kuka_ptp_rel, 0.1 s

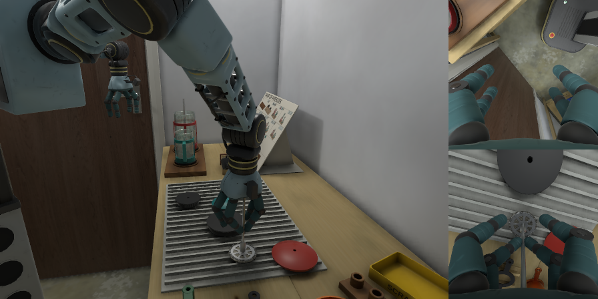R joints 50 106 -94 118 -98 44 -143, 258 -458 846, 3 7 -100, 91 -41 0, 43, tips 19 -29 131, 19 30 131, -19 8 129, -19 -9 129. L joints 83 62 -88 126 -95 89 -101, 383 203 999, 0 0 -100, -97 -26 0, 80, tips 19 48 131, 19 -48 131, -19 -48 131, -19 48 131. Torso joints 758. Base. Camera -177 -793 1201, 71 62 -32, 66 -76 -1

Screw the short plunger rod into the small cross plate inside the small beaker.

R: PTP_REL {A1 -0.20, A2 0.08, A3 -0.02, A4 -0.05, A5 -0.78, A6 -0.90, A7 9.95}
R: GRIP(43.1)
L: GRIP(80.4)
